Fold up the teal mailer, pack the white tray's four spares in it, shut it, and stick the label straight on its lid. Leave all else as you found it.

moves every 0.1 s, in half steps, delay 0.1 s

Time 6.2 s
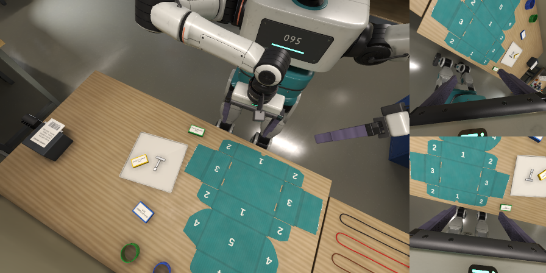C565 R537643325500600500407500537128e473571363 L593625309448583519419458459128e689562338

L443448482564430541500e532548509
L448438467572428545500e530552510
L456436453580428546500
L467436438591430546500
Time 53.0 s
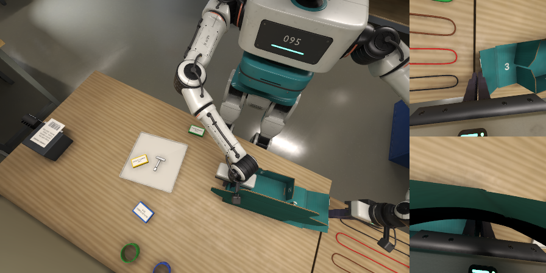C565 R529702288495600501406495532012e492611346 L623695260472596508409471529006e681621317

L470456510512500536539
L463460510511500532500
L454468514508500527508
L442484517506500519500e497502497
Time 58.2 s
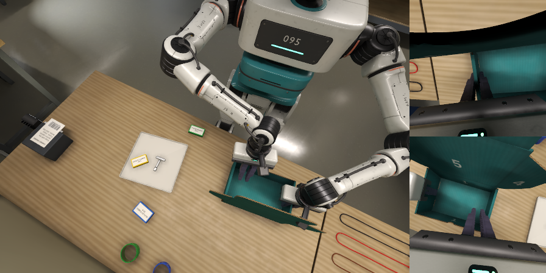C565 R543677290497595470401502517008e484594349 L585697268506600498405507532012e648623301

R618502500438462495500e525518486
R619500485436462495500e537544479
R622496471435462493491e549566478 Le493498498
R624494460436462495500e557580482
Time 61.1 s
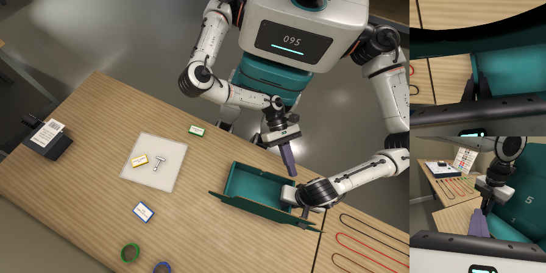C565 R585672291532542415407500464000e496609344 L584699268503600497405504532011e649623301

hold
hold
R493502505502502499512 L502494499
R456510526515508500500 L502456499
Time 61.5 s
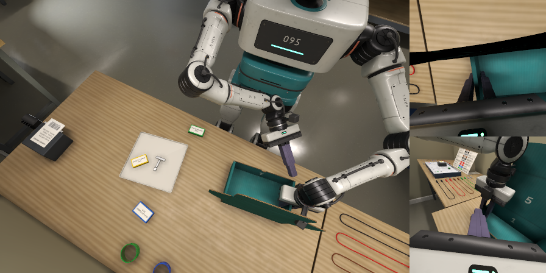C565 R585672291532543415407500464000e496609344 L584699268505600496405506531020e649624301

R417516550530516501524e443470518 L503416501
R400518561537520501500e430460525 L510404503
R398520564539522500511e429464532 L525418509
R398520564539522500500e429462539 L557444518503502501500e517478500
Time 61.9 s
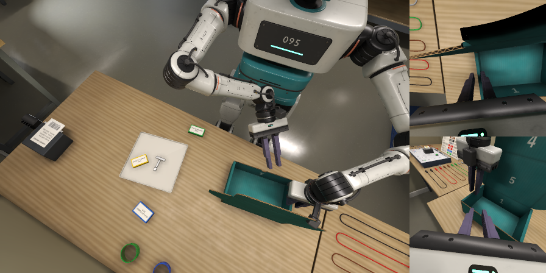C565 R567675301522560424403507477033e486605348 L586682268505600496405506531020e651618300

R397520566539520502512e432460544 L587470530503504503500e592480530
R397522566539520502500e433462552 L605486536502504506500
R400518568539522502512e435464558 L606484535502504506500
R398518568539522502500e439462563 L605482536503504503500
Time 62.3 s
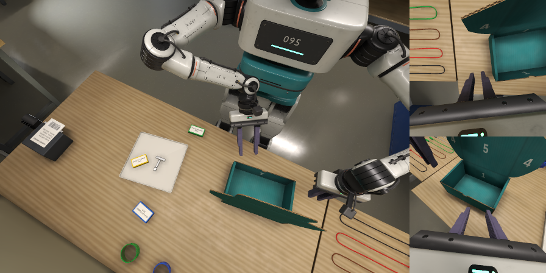C565 R545679316512580441401511495056e470596358 L605675275503600497406504534020e668613306

R398518568539520502511e440464571 L605484536505504502500
R400516568539520502500e447468573 L605484536
R401516569539522502512e450474576 L597486533503502501500
R399516570539522500500e456480580 L559490520503502501500
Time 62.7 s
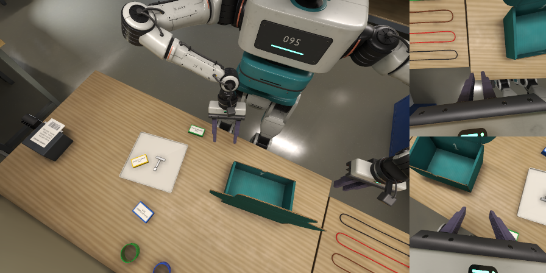C565 R523682331504594465401509513079e457589374 L628671283501600499407501536020e689608322

R399516570539522502512e463488575
R400514568539522502500e464510577
R407512565537520500500e469522573 L499502498
R443506542524512501500
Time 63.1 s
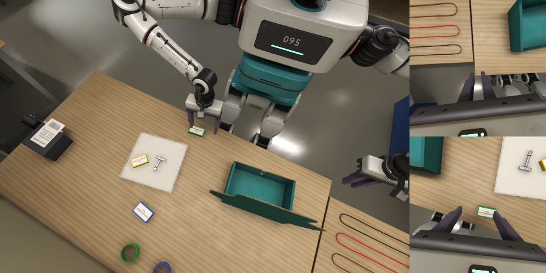C565 R501685346501600493405503531094e448588392 L633670284500600500407500537020e694606328

R480502514
hold
hold
hold
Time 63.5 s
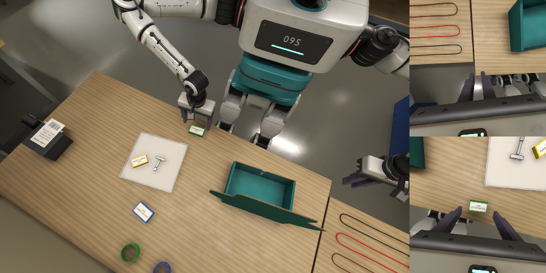C565 R497686349500600500406500534094e446590397 L633670284500600500407500537020e694605328

hold
hold
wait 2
R498528501
R498556501e498536490
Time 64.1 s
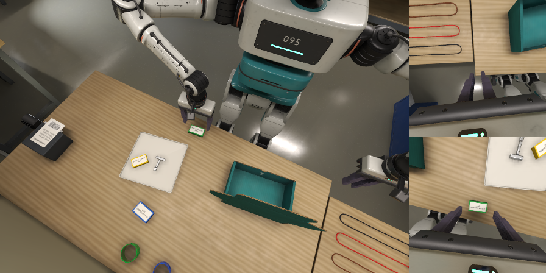C565 R497686349500600500406500534094e446590397 L633670284500600500407500537020e694605328

R498564501e498546490
R500554500e499538492
R500540500498498501500e500522494
R499526498
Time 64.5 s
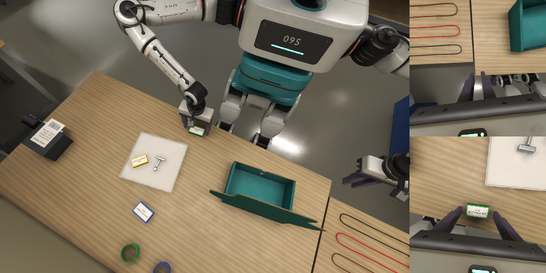C565 R496699350500600500406500534094e446598394 L633670284500600500407500537020e694605328

R499514498500500500500
hold
hold
R500498500500500500495
hold
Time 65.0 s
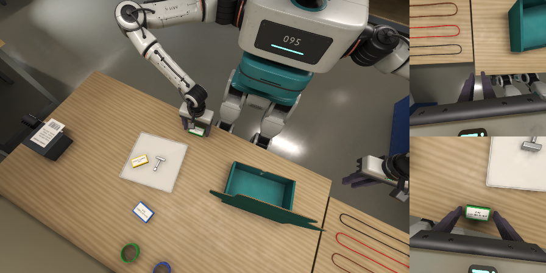C565 R496702349500600500406500534094e446600393 L633670284500600500407500537020e694605328

hold
R500500500500500500495
hold
R500500500500500500495
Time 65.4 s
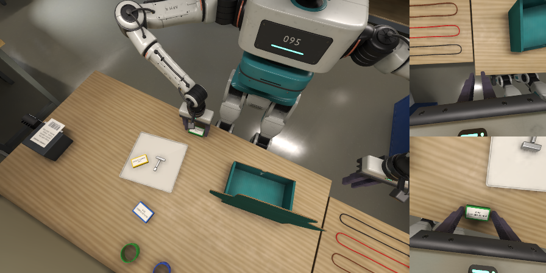C565 R496702349500600500406500534085e446599393 L633670284500600500407500537020e694605328

hold
R501500502500500500495
hold
R500500500500500500495
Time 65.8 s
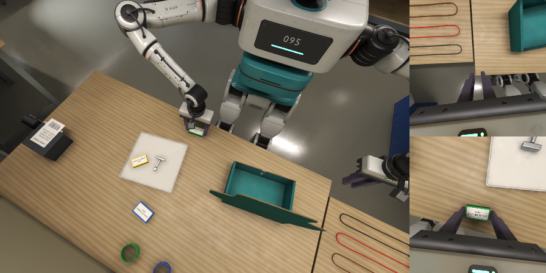C565 R496702349500600500406500534075e446599393 L633670284500600500407500537020e694605328

hold
R500500500500500500495
hold
R500500500500500500495
R500496500
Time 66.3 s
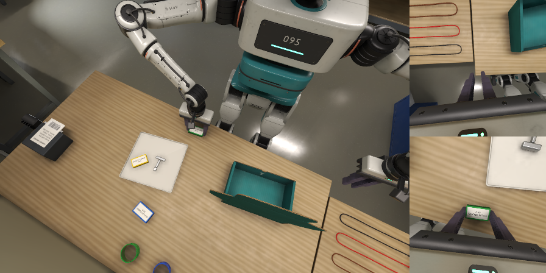C565 R496702349500600500406500534069e446599393 L633670284500600500407500537020e694605328

R500474500
R500450500500500500505
R500438500
R500442500
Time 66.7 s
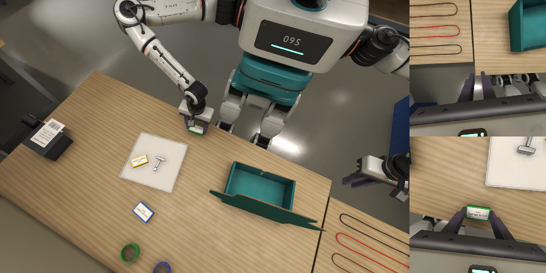C565 R496696349500600500406500534068e445597395 L633670284500600500407500537020e694605328

R500466500
R500490500
hold
hold
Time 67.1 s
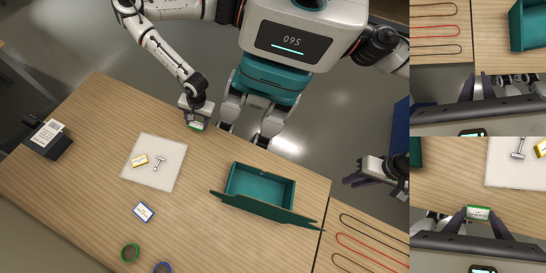C565 R496688350500600500406500534068e445594397 L633670284500600500407500537020e694605328

R528486463e516484453
R557474428e535476409
R571470414e551480394
R570472416e555486405
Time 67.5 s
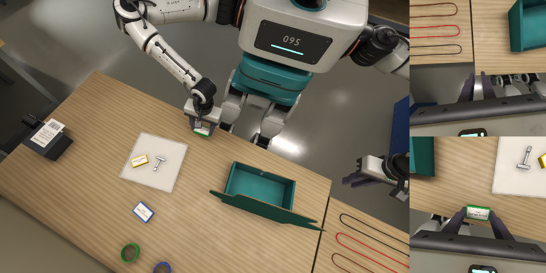C565 R504684339500600501406499534068e449591387 L633670284500600500407500537020e694606328

R569474419e556490418
R571476418497498499500e559492425
R573482417e566498427
R573486417e572502431
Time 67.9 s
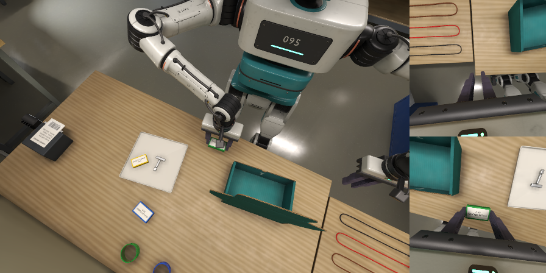C565 R520679321500600500406499533068e462589367 L633670284500600500407500537020e694606328

R573492419e576508436
R575496419e583514439
R576498416e586516446
R572502422e587518455
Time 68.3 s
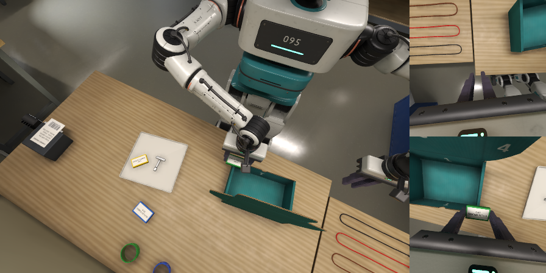C565 R537677303500600501406499533068e480591352 L633670284500600500407501537020e694606328

R558516434e578524465
R542534453e560532476
R520554475497498499500e533536487
R504572490e513538495
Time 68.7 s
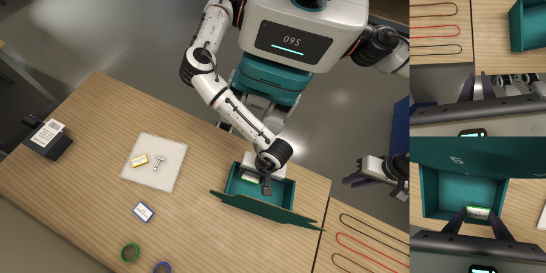C565 R549682290500600501405500532068e498596344 L633670284500600500407500537020e694606328

R497576497
R497572499
R500554500
R500534500500500500511
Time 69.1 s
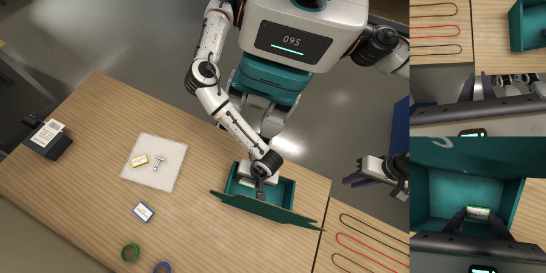C565 R549698290500600500405500532068e501606343 L633670284500600500407500537020e694606328

R498514501
hold
hold
R499492498
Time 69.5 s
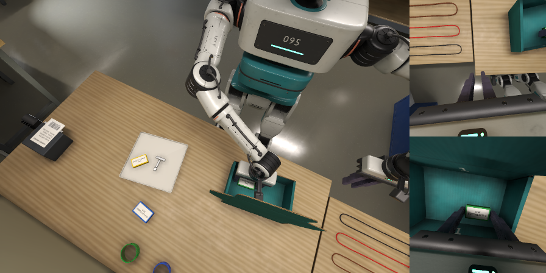C565 R549701290500600500405500532079e501608343 L633670284500600500407500537020e694606328

R500452500
R500410500e485444500
R492396501e479434506
R478408504498500501495
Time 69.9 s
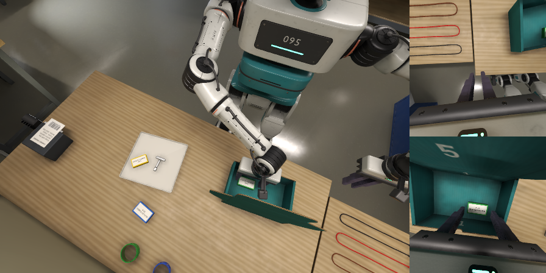C565 R548688290500600499405501532079e499602343 L633670284500600500407500537020e694606328

R438442507496502501500
R401472511494502502500
R383490514494502502495e414480543
R380494517495502504495e417482550
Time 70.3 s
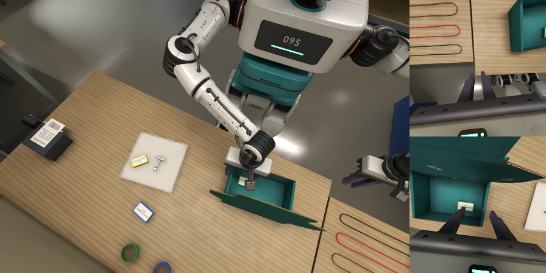C565 R532677292499600496406501533071e487593348 L633670284500600500407500537020e694606328

R383498519495502504495e421490555
R381504521494502502495e423496561
R383510525494502502495e430500562
R384512527493502503495e434504567
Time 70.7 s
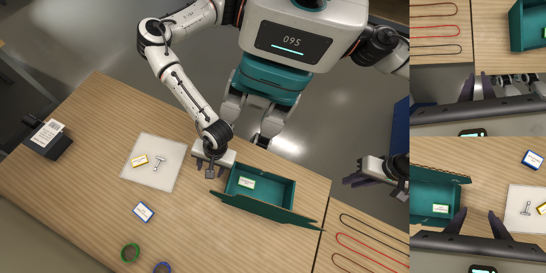C565 R506677296497600491406501534062e469590360 L633670284500600500407500537020e694606328

R384516529493502505495e441504568
R385518530493502505495
R386520532494502502495
R384520533494502502495
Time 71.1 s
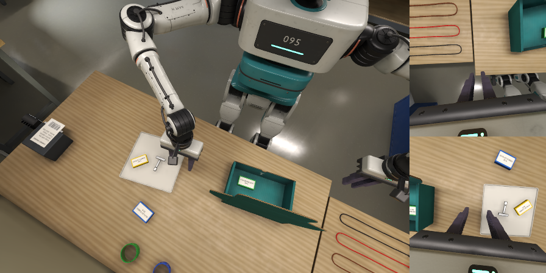C565 R480680303495599485407500535052e455592376 L633670284500600500407500537020e694606328

R383520531493502505495e465510570
R393518529493502505495e474506560
R436510517496500501495
R479504506498500501495
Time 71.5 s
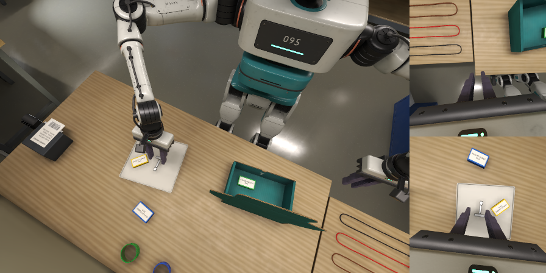C565 R457684309493598481407500537042e447595391 L633670284500600500407500537020e694606328

R500500500501500502496
hold
hold
hold
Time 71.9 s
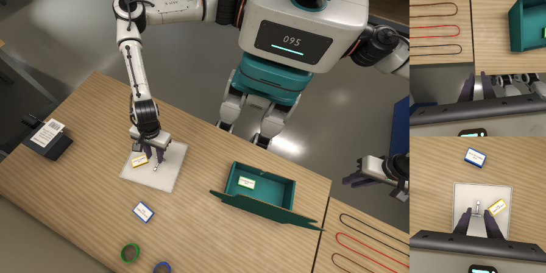C565 R456685310492598481407500536038e446595392 L633670284500600500407500537020e694606328

hold
hold
R502500499
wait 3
R499528498
R496556495
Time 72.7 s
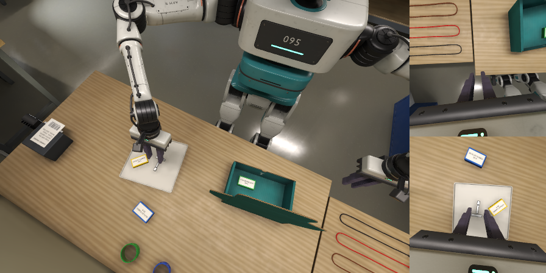C565 R456685309492598481407500536038e446595392 L633670284500600500407500537020e694606328

R493564494
R496556495
R499542496
R499526496
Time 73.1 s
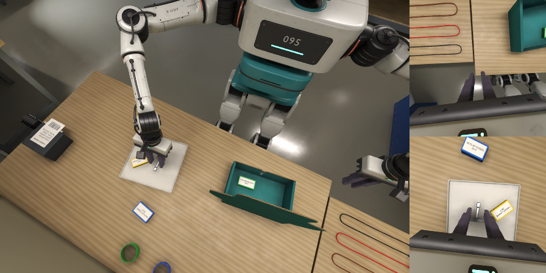C565 R455698308492598481407500536038e447601389 L633670284500600500407500537020e694606328

R499512498
hold
R500500500
R500500500500500500495
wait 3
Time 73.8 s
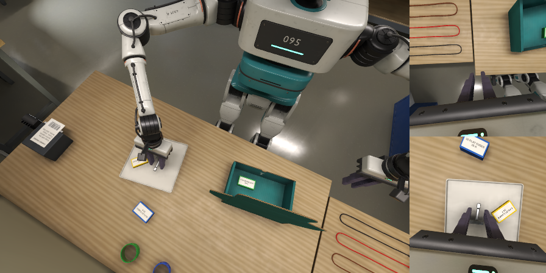C565 R455701308492598481407500536038e448603388 L633670284500600500407500537020e694606328

hold
R500500500500500500495
hold
R500500500500500500495
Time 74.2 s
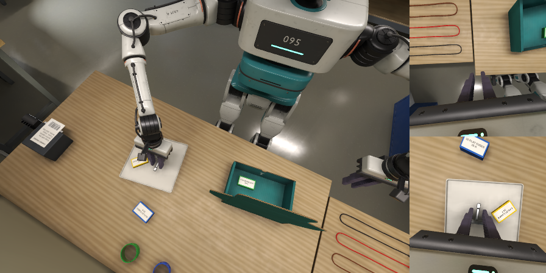C565 R455701308492598481407500536028e448603388 L633670284500600500407500537020e694606328

hold
R500500500500500500495
hold
R500500500500500500495
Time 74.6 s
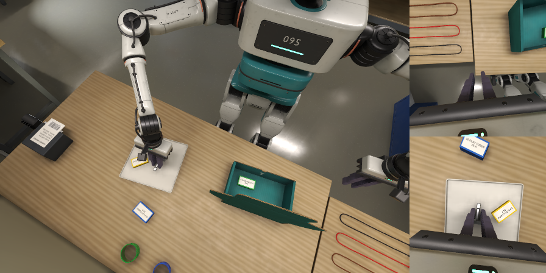C565 R455701308492598481407500536018e448603388 L633670284500600500407500537020e694606328

hold
R500500500500500500496
hold
R500500500500500500497
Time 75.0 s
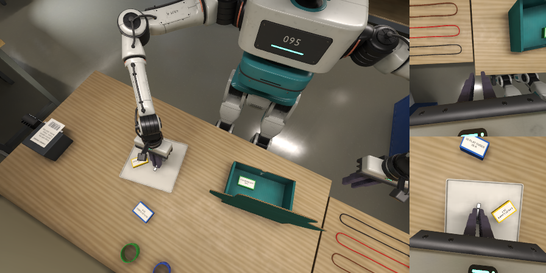C565 R455701308492598481407500536009e448603388 L633670284500600500407500537020e694606328

hold
hold
R500496500
R500474500
R500448500e496472512
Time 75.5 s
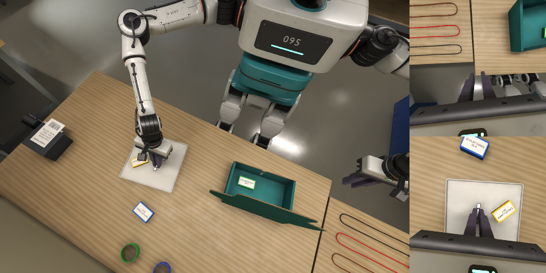C565 R455701308492598481407500536008e448602388 L633670284500600500407500537020e694606328

R500436500e495468515
R500442500e496476512
R500466500e497486510
R500488500e500494500
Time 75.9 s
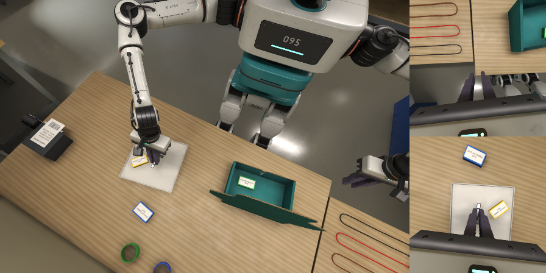C565 R455688308492598481407500536008e447597391 L633670284500600500407500537020e694606328

hold
hold
hold
hold
R546494482
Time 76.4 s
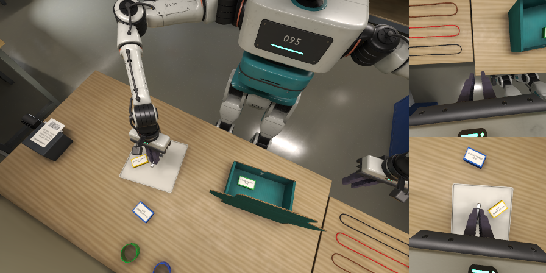C565 R455687308492598481407500536008e447596391 L633670284500600500407500537020e694605328

R592488461
R611486454500498500500e533486435
R607486455e538486433
R608486457e543492434
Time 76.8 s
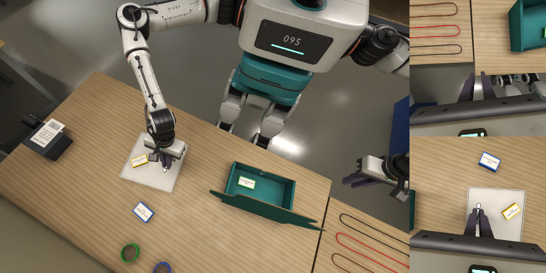C565 R471685301493598481407500536008e451595381 L633670284500600500407500537020e694605328

R609486455499498498500e549492433
R607486455
R607484455498498501500
R608486457498498501500
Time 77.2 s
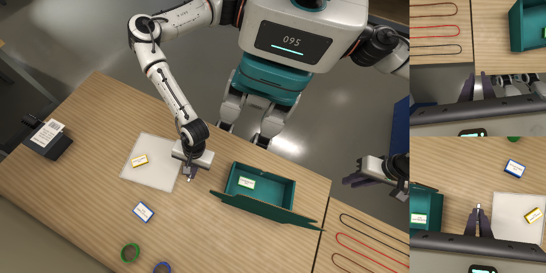C565 R495682292493598481406500535008e462593366 L633670284500600500407500537020e694606328

R606488458499498498500e573500439
R607488455499498498500e577496446
R603488457e584502447
R591500464500498500500e576512459
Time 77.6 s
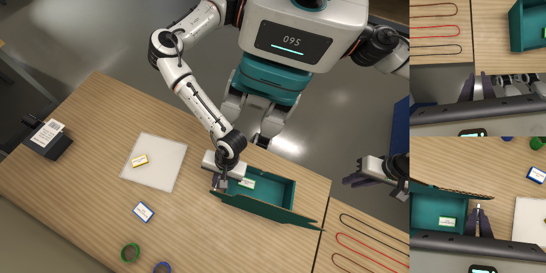C565 R519679282493598480406500534008e479593352 L633670284500600500407500537020e694606328

R573518471e564518471
R540546482497498499500
R512568493
R501578497
